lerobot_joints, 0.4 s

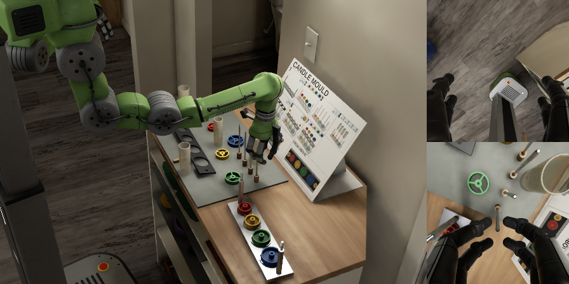R joints 17 8 53 41 134 129 101, 556 -343 124, 0 0 -100, 97 26 0, 15, tips 19 -16 147, 18 16 146, -18 15 146, -18 -15 146. L joints 45 -21 96 42 108 161 -169, 363 479 249, 0 0 -100, 61 -79 0, 126, tips 18 74 147, 18 -74 147, -18 -74 147, -18 74 147. Torso joints 833. Base. Camera -302 -1359 1200, 44 66 -61, 83 -55 0
{"right_j1.pos": 17.2, "right_j2.pos": 8.5, "right_j3.pos": 53.0, "right_j4.pos": 41.4, "right_j5.pos": 134.0, "right_j6.pos": 128.8, "right_j7.pos": 101.4, "right_grip.pos": 12, "right_thumb_x.pos": 18.5, "right_thumb_y.pos": -15.7, "right_thumb_z.pos": 146.5, "right_index_x.pos": 18.4, "right_index_y.pos": 15.5, "right_index_z.pos": 146.3, "right_middle_x.pos": -18.4, "right_middle_y.pos": 15.4, "right_middle_z.pos": 146.3, "right_ring_x.pos": -18.4, "right_ring_y.pos": -15.4, "right_ring_z.pos": 146.4, "left_j1.pos": 45.0, "left_j2.pos": -21.5, "left_j3.pos": 96.4, "left_j4.pos": 42.3, "left_j5.pos": 108.1, "left_j6.pos": 161.4, "left_j7.pos": -169.2, "left_grip.pos": 100, "left_thumb_x.pos": 18.4, "left_thumb_y.pos": 74.0, "left_thumb_z.pos": 146.6, "left_index_x.pos": 18.4, "left_index_y.pos": -74.1, "left_index_z.pos": 146.5, "left_middle_x.pos": -18.4, "left_middle_y.pos": -74.1, "left_middle_z.pos": 146.5, "left_ring_x.pos": -18.4, "left_ring_y.pos": 74.1, "left_ring_z.pos": 146.5, "t1.pos": 832.8, "forward.pos": 0.0, "left.pos": 0.0, "turn_left.pos": 0.0}

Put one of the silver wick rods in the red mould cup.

{"right_j1.pos": 17.3, "right_j2.pos": 8.4, "right_j3.pos": 52.6, "right_j4.pos": 41.7, "right_j5.pos": 134.4, "right_j6.pos": 128.2, "right_j7.pos": 101.7, "right_grip.pos": 12, "right_thumb_x.pos": 18.5, "right_thumb_y.pos": -15.7, "right_thumb_z.pos": 146.8, "right_index_x.pos": 18.4, "right_index_y.pos": 15.5, "right_index_z.pos": 146.6, "right_middle_x.pos": -18.4, "right_middle_y.pos": 15.7, "right_middle_z.pos": 146.4, "right_ring_x.pos": -18.4, "right_ring_y.pos": -15.8, "right_ring_z.pos": 146.5, "left_j1.pos": 45.0, "left_j2.pos": -21.5, "left_j3.pos": 96.4, "left_j4.pos": 42.3, "left_j5.pos": 108.1, "left_j6.pos": 161.4, "left_j7.pos": -169.2, "left_grip.pos": 100, "left_thumb_x.pos": 18.4, "left_thumb_y.pos": 74.0, "left_thumb_z.pos": 146.6, "left_index_x.pos": 18.4, "left_index_y.pos": -74.1, "left_index_z.pos": 146.5, "left_middle_x.pos": -18.4, "left_middle_y.pos": -74.1, "left_middle_z.pos": 146.5, "left_ring_x.pos": -18.4, "left_ring_y.pos": 74.1, "left_ring_z.pos": 146.5, "t1.pos": 832.8, "forward.pos": 0.0, "left.pos": -0.1, "turn_left.pos": 0.0}
